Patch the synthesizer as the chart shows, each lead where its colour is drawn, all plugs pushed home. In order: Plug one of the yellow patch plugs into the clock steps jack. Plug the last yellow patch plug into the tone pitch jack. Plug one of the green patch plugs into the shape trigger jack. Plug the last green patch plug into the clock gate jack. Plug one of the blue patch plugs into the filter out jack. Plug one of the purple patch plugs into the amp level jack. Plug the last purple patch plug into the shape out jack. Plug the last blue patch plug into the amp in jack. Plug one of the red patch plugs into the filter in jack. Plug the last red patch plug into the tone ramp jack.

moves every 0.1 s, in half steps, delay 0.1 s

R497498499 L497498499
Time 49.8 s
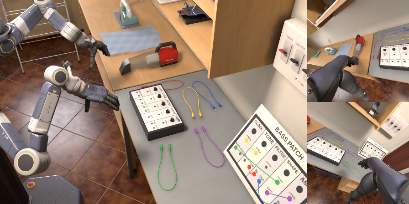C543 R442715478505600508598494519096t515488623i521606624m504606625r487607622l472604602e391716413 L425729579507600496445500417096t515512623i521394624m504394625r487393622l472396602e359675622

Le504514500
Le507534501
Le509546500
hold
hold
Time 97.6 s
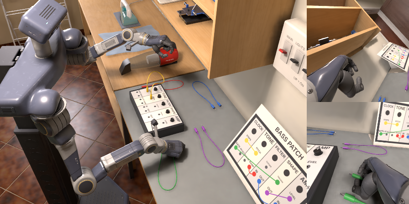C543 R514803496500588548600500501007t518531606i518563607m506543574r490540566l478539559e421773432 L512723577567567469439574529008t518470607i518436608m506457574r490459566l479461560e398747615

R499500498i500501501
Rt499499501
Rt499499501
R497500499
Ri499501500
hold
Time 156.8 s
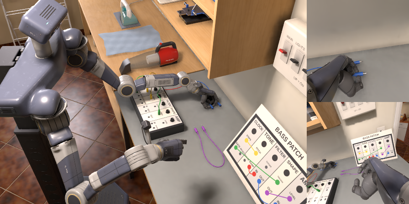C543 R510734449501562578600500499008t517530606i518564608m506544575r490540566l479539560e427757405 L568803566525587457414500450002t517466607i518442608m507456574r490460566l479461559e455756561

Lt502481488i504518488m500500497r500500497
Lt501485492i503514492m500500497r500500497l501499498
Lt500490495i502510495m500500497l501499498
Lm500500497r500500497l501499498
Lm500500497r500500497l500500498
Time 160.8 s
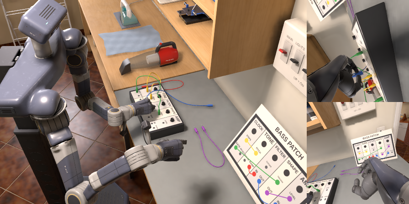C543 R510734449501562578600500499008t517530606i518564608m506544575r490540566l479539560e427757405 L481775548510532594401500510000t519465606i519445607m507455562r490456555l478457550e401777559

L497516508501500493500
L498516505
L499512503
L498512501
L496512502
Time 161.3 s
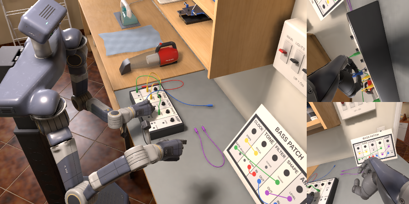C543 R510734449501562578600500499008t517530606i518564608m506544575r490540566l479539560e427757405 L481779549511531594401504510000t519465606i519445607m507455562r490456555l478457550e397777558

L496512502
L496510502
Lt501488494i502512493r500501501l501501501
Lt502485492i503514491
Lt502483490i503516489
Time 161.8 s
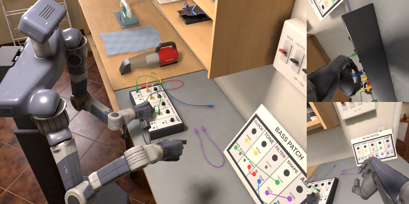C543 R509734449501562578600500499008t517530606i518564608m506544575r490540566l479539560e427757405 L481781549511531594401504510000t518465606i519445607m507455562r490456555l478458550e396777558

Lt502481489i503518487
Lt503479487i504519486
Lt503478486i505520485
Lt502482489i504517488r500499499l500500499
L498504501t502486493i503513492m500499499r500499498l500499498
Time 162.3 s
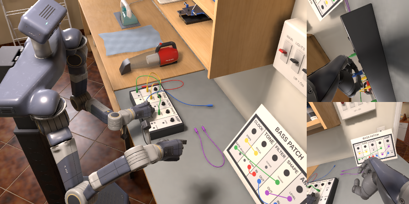C543 R510734449501562578600500499008t517530606i518564608m506544575r490540566l479539560e427757405 L481782549511531594401504510000t518465606i519445607m507455562r490457556l478458551e395777558

L496510502t501488494i502512493l500499499
L496514502t502486492i503514491
L495518503t502484491i503516489m500500501r500500501
L492520502t504482489i503518486
L492522502t505480488i504520485l500501501
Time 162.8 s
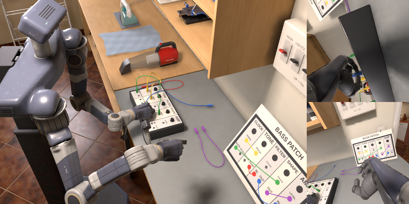C543 R510734449501562578600500499008t517530606i518564608m506544575r490540566l479539560e427757405 L481783549511531594401504510000t516464605i519444608m507454561r490456555l478457550e395777558

L495522503t505479487i505521484
hold
L496512502i505520485l501500500
L496506502
L498502501
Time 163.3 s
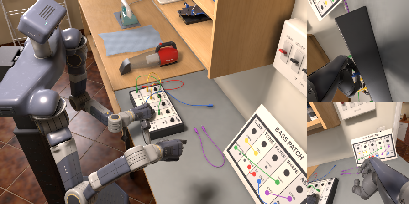C543 R509734449501562578600500499008t517530606i518564608m506544575r490540566l479539560e427757405 L480784549511531594401505510000t516464605i519444608m507454562r490456556l478458551e394777558

hold
hold
L498500501
L501496502
L501494502
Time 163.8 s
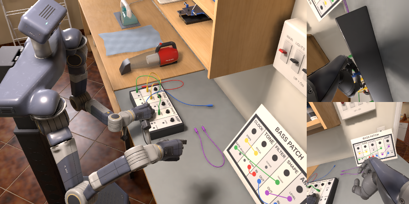C543 R510734449501562578600500499008t517530606i518564608m506544575r490540566l479539560e427757405 L480784549511532594401503510000t517464606i519445607m507454562r490456556l478458551e395777558

hold
hold
L498500501500500500500t503478485
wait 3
Lt502481489i504518488
Lt501492496i502508496
Lt500501500i500500501
Lt500502500i499498500
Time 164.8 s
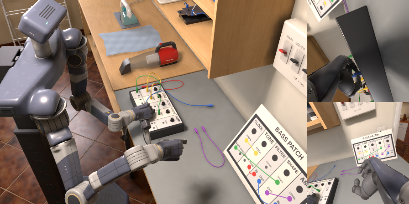C543 R510734449501562578600500499008t517530606i518564608m506544575r490540566l479539560e427757405 L481784549511531594401503510000t517464606i519444608m507454562r490456556l478458551e395777558

Lt500503500i499497500
Lt500504499i499496499
Lt500505501i499494499m500501504r500502503l500501503
Lt500504500m500501506r500501503
Lt501500500r500502507l501502506
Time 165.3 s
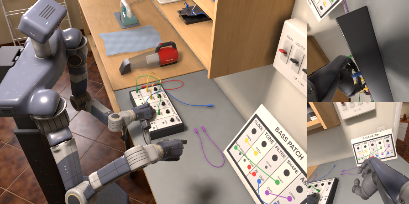C543 R510734449501562578600500499008t517530606i518564608m506544575r490540566l479539560e427757405 L481784549511532594401503510008t517470606i518439608m507455563r490457556l478458551e395777558

Lt501499500m499500506r500501503l500501503
Lm499500505r500503504
Lm500501505r500502503l500500502
hold
L498498501r500500502
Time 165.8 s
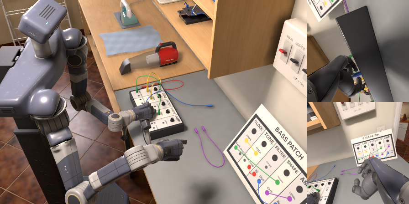C543 R510734449501562578600500499008t517530606i518564608m506544575r490540566l479539560e427757405 L481784549511532594401503510009t518470606i518436607m506456572r490460563l478460556e395777558

R504504518 L497480499m500500501r500499502l500500502
R513512538 L498454496
R522518558496496500500 L499430494497498499500
R530522572491494500500 L499416494496496500500l501500501
R528522569491494500500 L500430496489492501500
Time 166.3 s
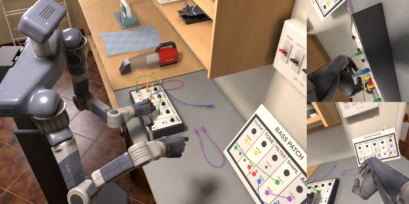C543 R512736456500563578600500501008t517530606i518564608m506544575r490540566l479539560e429758407 L481775548510532594401503510009t518470606i518436607m506457574r490460566l478460559e401777559

R521518555493496499500 L500456500482488500500
R516514546495496498500 L501470502480486501500l500501500
R513514545495496498500 L501474502480484501500e552492483
R518516549493496499500e526488507 L503474505478484500500e529496465
R522518558493494499500e532484511 L507474510472482498500e513498451
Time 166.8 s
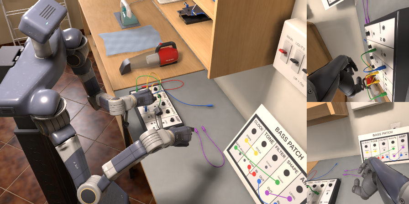C543 R519742471496568573600500506008t517530606i518564608m506544575r490540566l479539560e436756411 L481763547500546589400503499009t518470606i518436607m506457574r490460566l479461560e419776557

R526520565493494499500e538486517 L510476515470478497500e511494445
R529526575490494498500 L512478523464476496500e514492444
R535532588488492499500 L515476530461472493500e521488445
R537536596487490497500 L517476534457468490500e529482447
R539538597487490497500 L519480538456468488500e533480454
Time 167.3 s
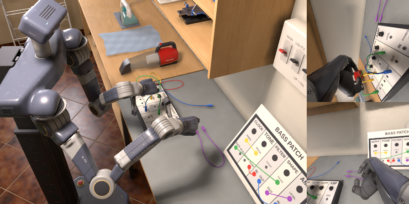C543 R527749489491574567599500513008t517530606i518564608m506544575r490540566l479539560e448752416 L484757551486571569403503477009t518470606i518436607m506457574r490460566l479461559e423774543

R539544595487490497500 L517482538458468483500e530480458
R535550592487490497500 L517484538459468480500e526478453
R530560583487492496500 L516486537461468479500e523472448
R527572572487492496500 L514486538462468477500e520470445
R522582552488492495500 L514488538464468473500e519466444
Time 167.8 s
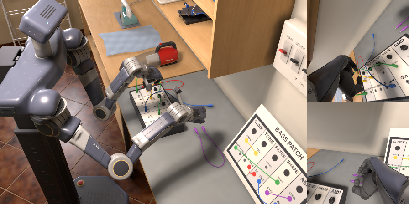C543 R537763514487582556597501523008t517530606i518564608m506544575r490540566l479539560e461745431 L489754559483594530415502447009t518470606i518436607m506457574r490460566l479461559e431768530

R511588530491492496500 L513490536466468472500e516462443
R503584514492494497500 L511492535468468471500e515466454
R499574503495496498500 L511492535470468468500e513478478
R497560499 L511492535471468465500
R497546499499500498500 L511494535473466464500
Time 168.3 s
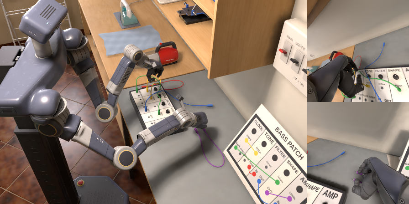C543 R540785522485587548596501530008t517530606i518564608m506544575r490540566l479539560e462747440 L494751568507600495435501424009t518470606i518436607m506457574r490460566l479461559e436759518

R498528501 L511494535475466463500
R498512501 L510494533479468462500
R497502499 L509496531482468460500
L510496529484468459500e456530515
L512496528486468458500
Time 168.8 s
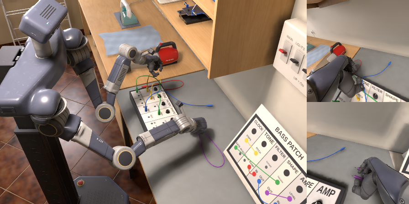C543 R540792522485587547595500530008t517530606i518564608m506544575r490540566l479539560e460749442 L499750576545588482462500408009t518470606i518436607m506457574r490460566l479461559e433761518

L513498530487466457500
L518496536492470462500
L525492546495478471500
L528492546497486481500
L524492539
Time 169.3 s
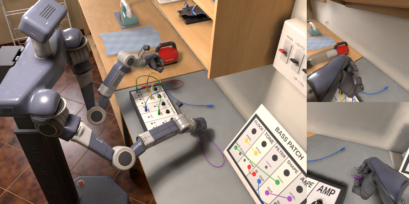C543 R540792522485587547596500530008t517530606i518564608m506544575r490540566l479539560e460749441 L505748586576565491488500401009t518470606i518436607m506457574r490460566l479461559e422767522

L515492526
L504494513
hold
hold
hold
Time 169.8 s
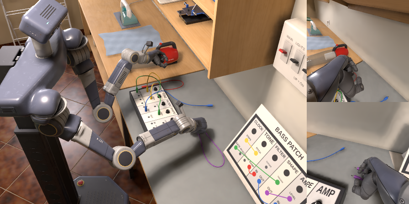C543 R540792522485587547596500530008t517530606i518564608m506544575r490540566l479539560e460749441 L509746593578562492490500400009t518470606i518436607m506457574r490460566l479461559e429766523

L497500499
hold
R497498499
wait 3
R512506501500502500500
R521514503497504499500
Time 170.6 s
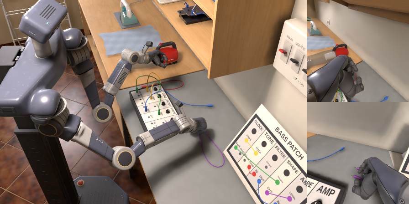C543 R540793522485587547596500529008t517530606i518564608m506544575r490540566l479539560e460749441 L509746593578562493491500400009t518470606i518436607m506457574r490460566l479461559e428766523

R517524503
R507532501499504498500
R500530500
R496522500
R493512499
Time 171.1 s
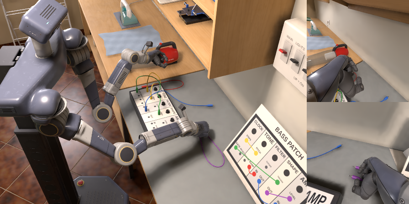C543 R544800522487587547596500527008t517530606i518564608m506544575r490540566l479539560e461749446 L509746593578562493491500400009t518470606i518436607m506457574r490460566l479461559e428766523

R489506496
R487506496
R489508496
R493504499
hold
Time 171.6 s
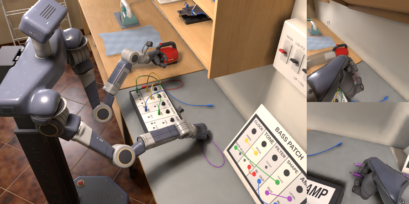C543 R542802522487587547596500526008t517530606i518564608m506544575r490540566l479539560e459751445 L509746593578562493491500400009t518470606i518436607m506457574r490460566l479461559e428766523

hold
hold
R497502499
hold
R497502499
hold
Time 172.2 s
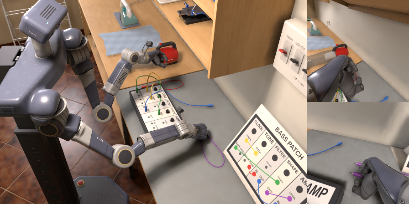C543 R542803522487587547596500527008t517530606i518564608m506544575r490540566l479539560e459751445 L509746593578562493491500400009t518470606i518436607m506457574r490460566l479461559e428766523

hold
Rt500505500i501495500
hold
hold
Ri500495500
Ri499500500
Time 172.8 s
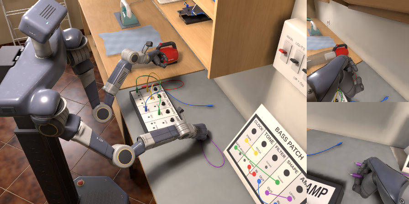C543 R542803522487587547596500526002t518534606i519559608m506543575r490540566l479539560e459751445 L509746593578562493491500400009t518470606i518436607m506457574r490460566l479461559e428766523

Rt500501499i500496498m500500499
Rt501511494i502487493m500500497r500500498l500500498
Rt502519488i504480487r500500497l501500497
Rt503521487i505479486m500500497
Rt503522486m500500497r500500497l501501497
